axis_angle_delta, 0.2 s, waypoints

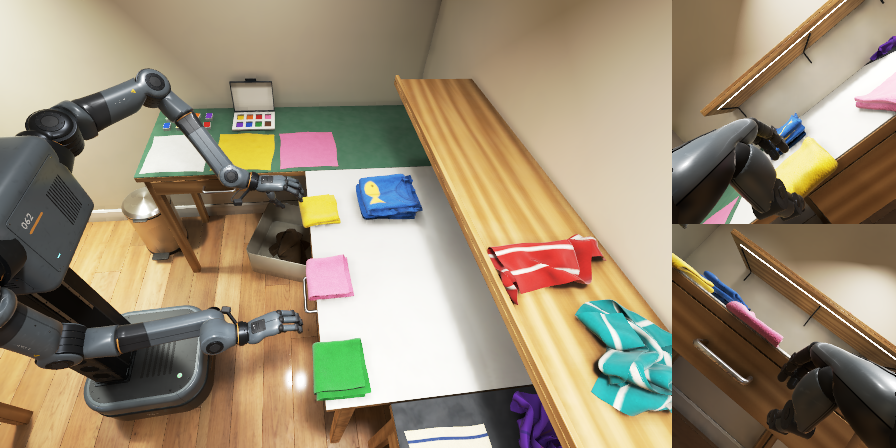R 627 -175 756, 64 8 -77, 76 9 64, 40, tips 17 19 124, 26 75 125, 6 75 125, -15 76 121. L 663 230 875, 52 -3 -85, -85 5 -52, 60, tips 17 -8 124, 27 -85 124, 6 -85 124, -16 -85 121. Base. Camera 656 -577 1721, 14 62 -77, 99 -15 5

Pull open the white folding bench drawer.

right position: 0.0 0.0 -3.6; rotation: 0.01 0.97 0.25 0.6; gripper: 4.0; thumb: 0.0 -0.1 0.0; index: 0.0 0.0 0.0; middle: 0.0 0.0 0.0; ring: 0.0 0.0 0.0
left position: 0.1 0.0 0.0; rotation: -0.24 -0.97 0.10 0.1; gripper: 6.0; thumb: 0.0 0.0 0.0; middle: 0.0 -0.1 0.0; ring: 0.0 0.0 0.0
base: 0.0 0.0 0.0
